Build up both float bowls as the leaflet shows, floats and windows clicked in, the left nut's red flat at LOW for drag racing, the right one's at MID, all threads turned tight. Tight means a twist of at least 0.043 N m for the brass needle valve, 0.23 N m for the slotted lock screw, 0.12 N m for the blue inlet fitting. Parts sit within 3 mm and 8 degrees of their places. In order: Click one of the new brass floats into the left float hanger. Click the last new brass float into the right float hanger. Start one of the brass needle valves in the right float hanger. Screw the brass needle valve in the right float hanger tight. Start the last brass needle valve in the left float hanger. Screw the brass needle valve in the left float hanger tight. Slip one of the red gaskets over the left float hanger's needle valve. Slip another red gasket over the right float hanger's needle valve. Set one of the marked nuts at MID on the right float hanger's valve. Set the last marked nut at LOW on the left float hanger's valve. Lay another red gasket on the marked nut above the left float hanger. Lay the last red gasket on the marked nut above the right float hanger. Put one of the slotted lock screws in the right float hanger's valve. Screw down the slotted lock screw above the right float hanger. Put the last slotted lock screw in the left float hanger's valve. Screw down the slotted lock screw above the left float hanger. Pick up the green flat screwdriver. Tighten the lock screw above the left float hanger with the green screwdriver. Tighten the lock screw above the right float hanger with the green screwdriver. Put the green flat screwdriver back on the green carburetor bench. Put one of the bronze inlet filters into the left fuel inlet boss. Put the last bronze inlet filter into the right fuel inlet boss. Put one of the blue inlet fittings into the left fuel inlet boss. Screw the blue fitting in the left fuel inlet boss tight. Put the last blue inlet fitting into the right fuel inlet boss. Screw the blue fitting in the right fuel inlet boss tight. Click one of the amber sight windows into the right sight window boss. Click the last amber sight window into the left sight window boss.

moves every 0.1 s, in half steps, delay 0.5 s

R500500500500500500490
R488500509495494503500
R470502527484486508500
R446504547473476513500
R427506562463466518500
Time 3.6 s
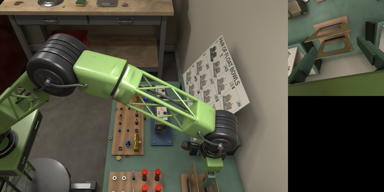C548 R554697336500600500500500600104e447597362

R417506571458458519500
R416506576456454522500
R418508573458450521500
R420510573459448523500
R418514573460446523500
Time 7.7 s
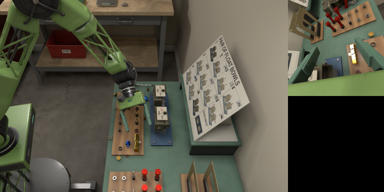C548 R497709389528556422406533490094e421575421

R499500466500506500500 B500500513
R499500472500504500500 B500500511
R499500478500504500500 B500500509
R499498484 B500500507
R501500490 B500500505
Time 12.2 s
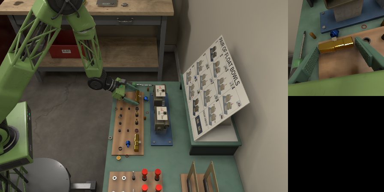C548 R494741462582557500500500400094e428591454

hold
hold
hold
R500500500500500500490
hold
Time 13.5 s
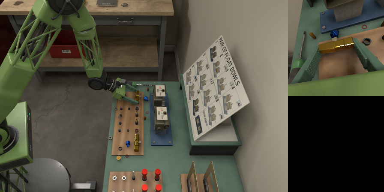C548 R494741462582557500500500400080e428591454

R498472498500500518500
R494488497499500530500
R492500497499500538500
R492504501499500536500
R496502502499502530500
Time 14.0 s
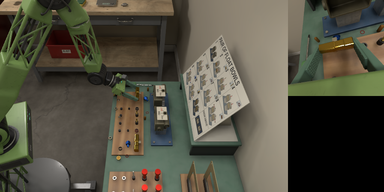C548 R494733462580560500500499400080e420583448

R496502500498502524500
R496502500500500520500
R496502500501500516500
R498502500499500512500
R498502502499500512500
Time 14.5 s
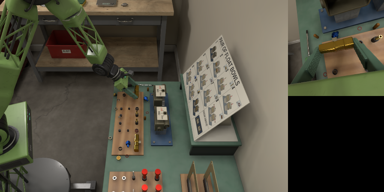C548 R493730462561579499500498400080e412574440

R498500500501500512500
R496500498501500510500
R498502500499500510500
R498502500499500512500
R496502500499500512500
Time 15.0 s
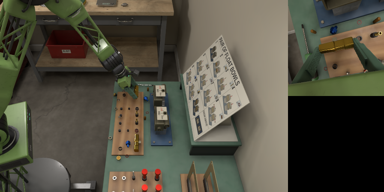C548 R492730462546589498499498400080e412574437

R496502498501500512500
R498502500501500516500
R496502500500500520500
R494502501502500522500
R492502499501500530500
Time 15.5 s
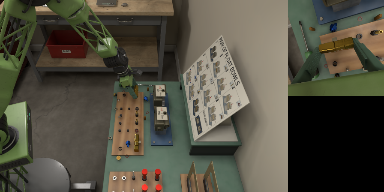C548 R491731462536593498499498400080e413574436

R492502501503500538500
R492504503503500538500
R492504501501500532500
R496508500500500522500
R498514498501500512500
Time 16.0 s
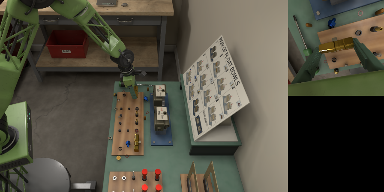C548 R490731462523597498500498400080e415575435

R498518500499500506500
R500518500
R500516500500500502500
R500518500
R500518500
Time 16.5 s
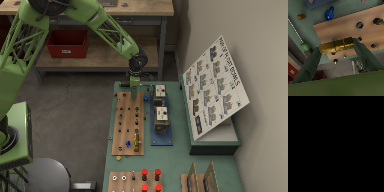C548 R488732462491600500500500400080e424581434

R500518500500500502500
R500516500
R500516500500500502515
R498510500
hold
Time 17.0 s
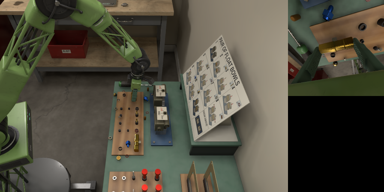C548 R488737462487599500500500400080e429584435

hold
hold
hold
R504474500502504498500
R508452501506512497460
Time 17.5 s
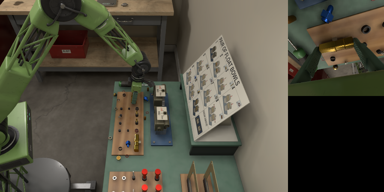C548 R488741462485599500500500400087e432587436

R504458502517532491460
R501482506527552486460
R500496504527564484460
R498502502521566484460
R498506502515562483471
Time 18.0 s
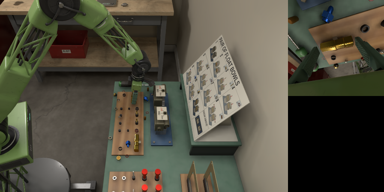C548 R488738462486599501497501400095e430586436

R498504500512558483500
R498504500507554485500
R498504498501552486500
R498502498499552486500
R498504500499542488500
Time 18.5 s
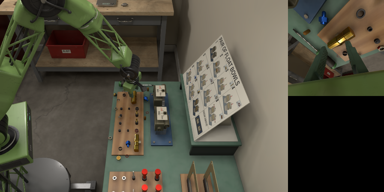C548 R488734463507597524450524417039e423578427

R498504500497530492500
R498504498497522494500
R496502498496520496500
R498502498496522496500
R498502500494522495500
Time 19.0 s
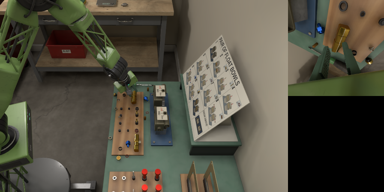C548 R488735463532593517420536453031e417575430

R498504500494522495500
R498504498493534493500
R498504496491544491500
R494502497491540493500
R494502497490528495500
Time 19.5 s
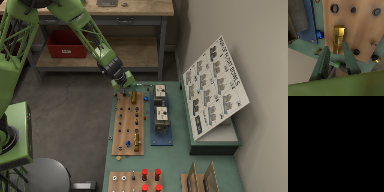C548 R487736462540591506413540471031e415575435

R498502498494516497500
R500502500
hold
hold
R506512499500498500500
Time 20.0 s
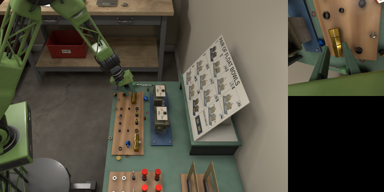C548 R486737461544589486410544497031e414577444

R512522495
R512522495
R508514497
R506514497
R508514497
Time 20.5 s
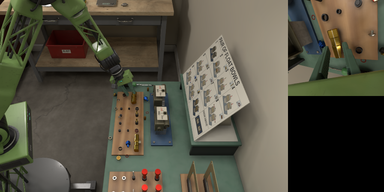C548 R486737461544588482411545500031e414578446

R504508498
hold
hold
R500500500500500500487
hold
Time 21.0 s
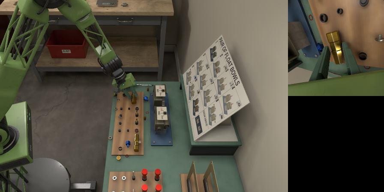C548 R489742460544588483411545499031e419581447

hold
hold
hold
R500498500500500500491
hold
hold
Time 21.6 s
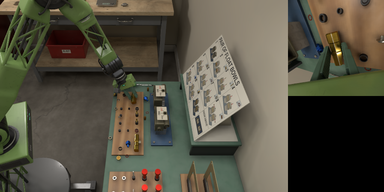C548 R489743460544588483411545499026e420582447

hold
R504480496496502496500
R507460493489504489500
R514460483478506474500
R524470476467508459500
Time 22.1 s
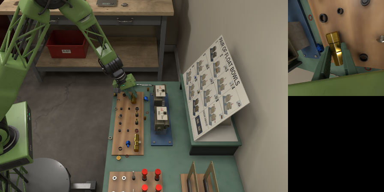C548 R489743460544588483411545499025e420582447

R530474475468508449500
R530472475473504441500
R532472477483498436500
R530474480493490437500
R530474480503484438500
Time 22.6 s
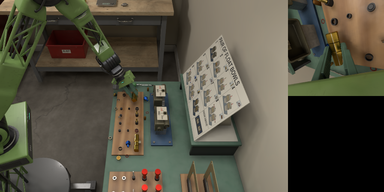C548 R492736457555578471418556496025e416580449

R530476482513480439500
R533482487518478449500
R537484489520480460500
R541488491519484471500
R545494494514488481500
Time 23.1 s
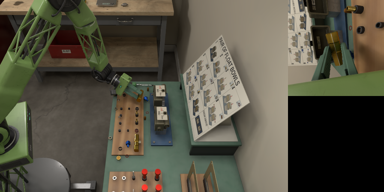C548 R500728450587534463459590486025e425592461

R541496495
R534500499500498496500
R520500502
hold
hold
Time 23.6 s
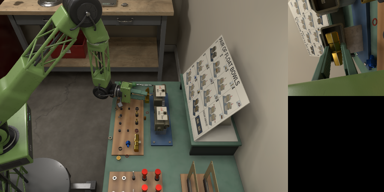C548 R511723447598502481497600498025e442606458

hold
R500500500500496504500
R500500502498494504500
hold
R502502500500500502500
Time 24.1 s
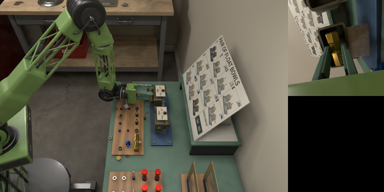C548 R517723447598499483500600499025e447608454

hold
hold
hold
R504500500
R508500501
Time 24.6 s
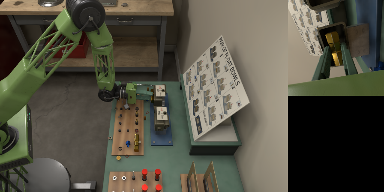C548 R517723448599501485499600498025e446607453

R510500501
R510500501
R510500499
R510500499
R508500501
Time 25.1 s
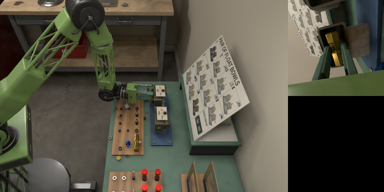C548 R517723447599502485498600499025e446607453

R508500501
R510500501
R510500501
R508500501
R500500500
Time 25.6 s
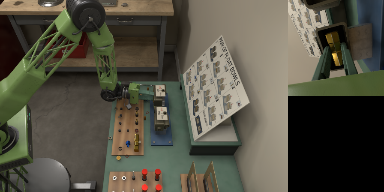C548 R520723447599502485498600499025e447607452

hold
hold
hold
hold
hold
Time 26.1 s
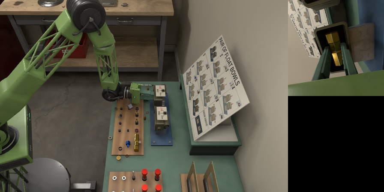C548 R522723447599501485498600499025e447607451

R504500500
R508500501
R512500501
R516500501
hold
R514500501500498500500
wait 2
R510498501
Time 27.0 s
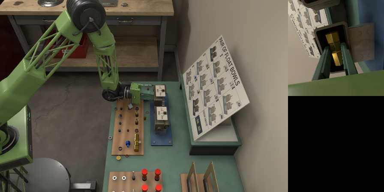C548 R522723447599501484498600499025e447607451

R506498501
R500498502
R494498501
hold
R494498499
hold
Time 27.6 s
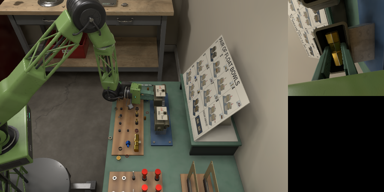C548 R522723447599502485498600499025e447607451

hold
R498498500
R500498500500500500510
R500498500500500500506
hold
R500500500
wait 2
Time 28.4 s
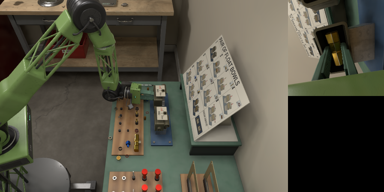C548 R522723447599502485498600499025e447607451

R478500502
R456498500504498502540
R446490479519498508540
R446480451537500515540
R453472436550500520540
R466472427556502523539
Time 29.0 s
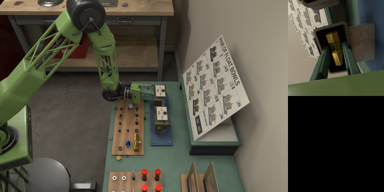C548 R522723447599502485498600499031e447607451

R473470419558506525500
R472468423556510523500
R472472431548510520500
R479478444539510517500
R486484457529508513500
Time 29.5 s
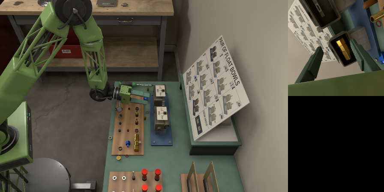C548 R508718437598518489486595529077e438594442

R490490471519506508500
R495496486510504505500
hold
R500500500
hold
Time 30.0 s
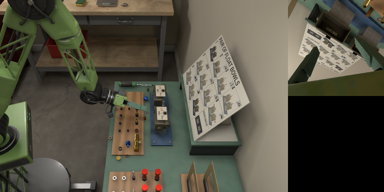C548 R501711418592540494475567570095e420574418

hold
R499500506 B500500499
R499500512500498500500 B500500496
R498500520500496500500 B500500493
R498500526500496500500 B500500490
